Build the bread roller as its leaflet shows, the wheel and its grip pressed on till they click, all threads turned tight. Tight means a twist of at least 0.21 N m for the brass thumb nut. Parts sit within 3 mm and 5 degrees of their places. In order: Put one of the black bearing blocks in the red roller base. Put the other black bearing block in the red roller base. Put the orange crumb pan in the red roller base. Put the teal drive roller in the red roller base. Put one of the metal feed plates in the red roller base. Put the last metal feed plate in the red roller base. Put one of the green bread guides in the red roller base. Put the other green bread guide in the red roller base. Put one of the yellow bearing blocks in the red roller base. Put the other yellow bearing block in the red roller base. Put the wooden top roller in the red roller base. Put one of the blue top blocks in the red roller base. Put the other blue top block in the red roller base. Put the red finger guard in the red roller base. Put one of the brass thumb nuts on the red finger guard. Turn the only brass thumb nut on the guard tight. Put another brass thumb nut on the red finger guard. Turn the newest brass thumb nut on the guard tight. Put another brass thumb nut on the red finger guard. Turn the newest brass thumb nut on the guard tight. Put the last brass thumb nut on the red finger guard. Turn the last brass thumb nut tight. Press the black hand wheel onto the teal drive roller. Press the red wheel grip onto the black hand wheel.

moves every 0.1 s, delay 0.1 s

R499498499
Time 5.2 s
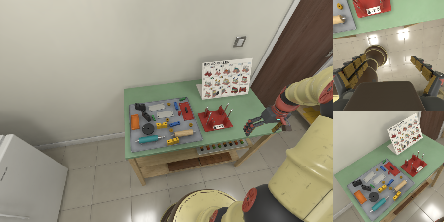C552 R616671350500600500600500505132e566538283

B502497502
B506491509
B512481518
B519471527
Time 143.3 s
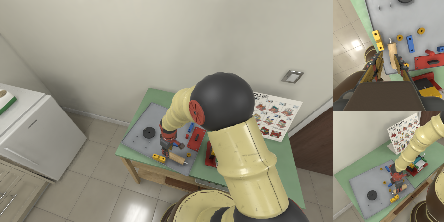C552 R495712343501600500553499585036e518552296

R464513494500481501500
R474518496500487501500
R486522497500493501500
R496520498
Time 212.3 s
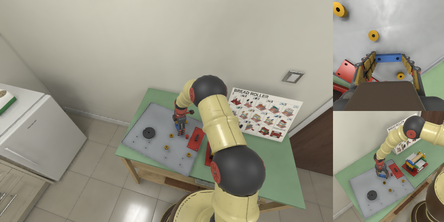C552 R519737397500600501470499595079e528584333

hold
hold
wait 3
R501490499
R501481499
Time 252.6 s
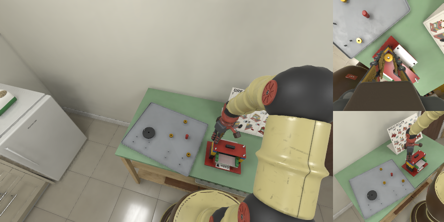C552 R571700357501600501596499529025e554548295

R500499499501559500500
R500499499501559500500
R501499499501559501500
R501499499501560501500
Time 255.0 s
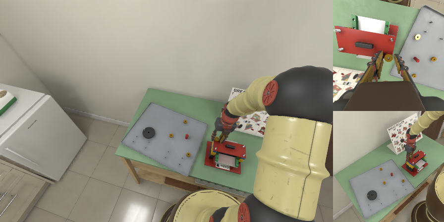C552 R571700357501600502400500507036e554548294

R500499500500466500500
R500498499500448499500
R500498498500442499500
R500498498499441499500
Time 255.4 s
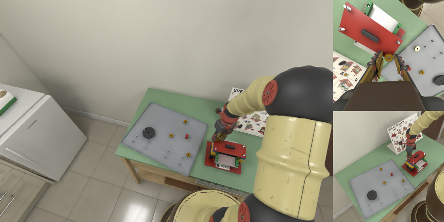C552 R571700357501600502414502449036e554548294

R500499499499441499500
R500499500500440500500
R500499499500441500500
R501498498500441500500
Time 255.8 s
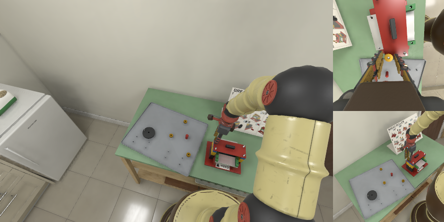C552 R571700357501600501479502402036e554548294

R500498498500441499500
R500498499500441499500
R500499499499441499500
R500499499499441499500
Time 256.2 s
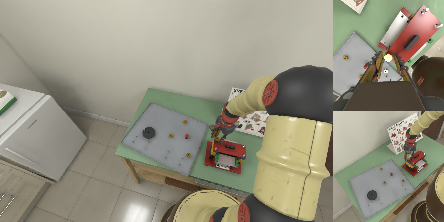C552 R571700357501600502557501418036e554548295

R500499499499441500500
R500498499500441500500
R500498499500440500500
R500498499500440499500
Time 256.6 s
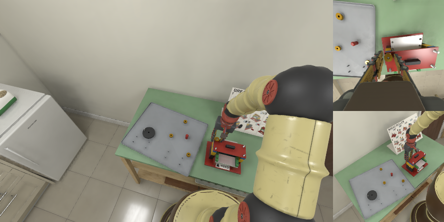C552 R571700357500600501599500486036e554548294

R500499499500441499500
R500499499500441499500
R500499499500441500500
R500498499500441500500
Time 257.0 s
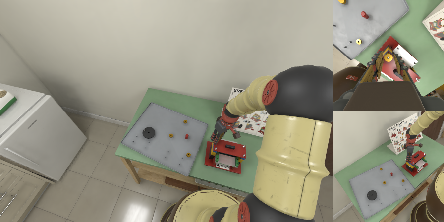C552 R571700357501600501578499563036e554548295

R500498499500441499500
R500498499500441499500
R500499499500441499500
R500499499500441499500
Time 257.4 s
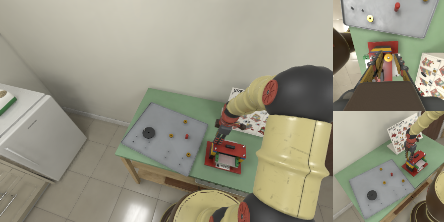C552 R571700357501600501507499600036e554548295

R500499499500441499500
R500498499499441500500
R500498499499440500500
R500498499500453500500
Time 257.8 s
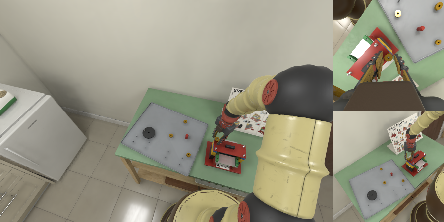C552 R571700357500600501431500573036e554548295

R500499499501475500500
hold
hold
hold
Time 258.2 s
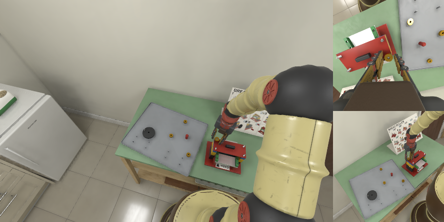C552 R571700357500600502417499556036e554548295

R500498499500504500500
R500497498500507500500
R500497498500509500500
R500497498500509500500
